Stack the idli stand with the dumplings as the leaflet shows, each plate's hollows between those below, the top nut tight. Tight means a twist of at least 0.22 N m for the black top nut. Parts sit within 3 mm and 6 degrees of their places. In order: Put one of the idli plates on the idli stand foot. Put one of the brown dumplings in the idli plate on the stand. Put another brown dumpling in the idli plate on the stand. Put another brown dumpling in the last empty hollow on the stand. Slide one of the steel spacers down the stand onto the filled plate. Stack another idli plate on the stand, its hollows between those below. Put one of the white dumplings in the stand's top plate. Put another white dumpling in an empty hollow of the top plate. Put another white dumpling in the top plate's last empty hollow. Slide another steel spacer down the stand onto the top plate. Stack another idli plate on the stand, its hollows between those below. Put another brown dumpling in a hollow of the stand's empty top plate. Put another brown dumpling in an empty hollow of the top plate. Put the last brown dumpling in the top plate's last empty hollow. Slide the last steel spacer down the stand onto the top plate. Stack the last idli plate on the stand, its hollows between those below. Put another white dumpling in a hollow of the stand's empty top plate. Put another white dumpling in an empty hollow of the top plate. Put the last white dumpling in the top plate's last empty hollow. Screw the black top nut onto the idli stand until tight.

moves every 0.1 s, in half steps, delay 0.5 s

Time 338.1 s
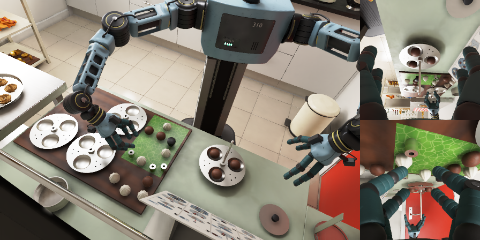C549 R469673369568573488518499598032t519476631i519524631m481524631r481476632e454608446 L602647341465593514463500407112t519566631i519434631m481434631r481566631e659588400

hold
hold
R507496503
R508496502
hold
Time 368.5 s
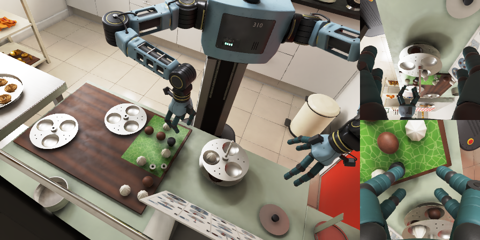C549 R514671393502600498577500564043t518470631i519530631m481530631r481470631e455607444 L602647341465593514463500407112t519566631i519434631m481434631r481566631e659587400

hold
R499500503501500502500
R501504502
R502526503
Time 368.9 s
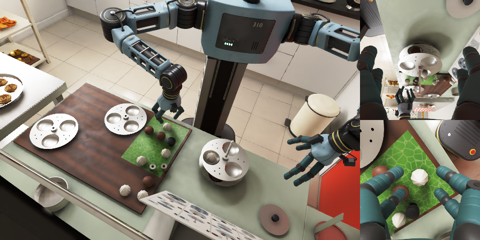C549 R502674405494599514591500541043t518470631i519530631m481530631r481470631e452607450 L602647341465593514463500407112t519566631i519434631m481434631r481566631e659587400

R504550502
R505558504e507512486
R504550502t500506500i500494500m500494500r500506500
R501530502t500502500i500497500m500497500r500503500
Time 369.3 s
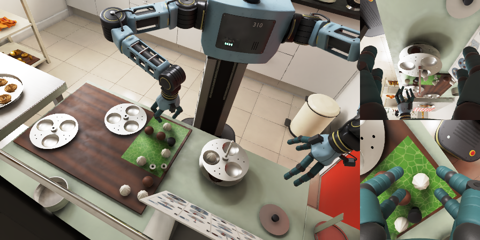C549 R502674406494599516592500540043t518470631i519530631m481530631r481470631e452607450 L602647341465593514463500407112t519566631i519434631m481434631r481566631e659587400

R501516502t500503499i500495499m500495499r500505499
Rt500506500i500495500m500495500r500505500
Rt500505500i500495500r500505500
Rt500504500i500496500m500496500r500504500
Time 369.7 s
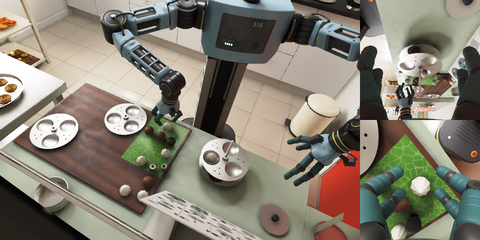C549 R502681406493598517592500540043t518470631i519530631m481530631r481470631e453609449 L602647341465593514463500407112t519566631i519434631m481434631r481566631e659587400

Ri500499500m500499500r500501500
Rt500502499i500497499m500496499r500504499
hold
hold
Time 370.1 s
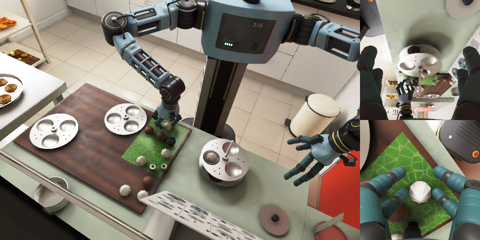C549 R502686406493598516592500540034t518475631i519525631m481525631r481475631e453610448 L602647341465593514463500407112t519566631i519434631m481434631r481566631e659587400

R507472500
R517444493500504500500
R546430479500508500500
R575436462500514500500
R600450448500516500500
R610462441500518500500
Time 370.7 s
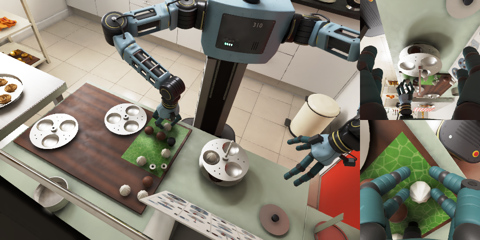C549 R502685406493598516592500540023t518480630i519520630m481524631r481476631e453610448 L602647341465593514463500407112t519566631i519434631m481434631r481566631e659587400

R614468441500518500500
R615470442500518500500e584494413
R614472444499518498500e592490417
R614472444497518499500
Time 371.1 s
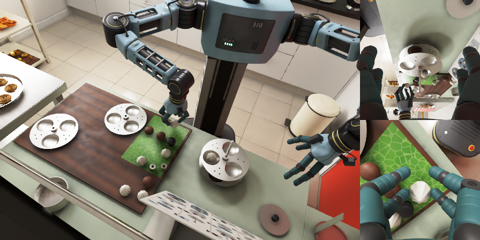C549 R511674401494598516594500534023t518480630i519519630m481523631r481477631e456608443 L602647341465593514463500407112t519566631i519434631m481434631r481566631e659587400

R614474441497518499500
R614474441497518499500
R609488444499518498500
R598506449496516498500
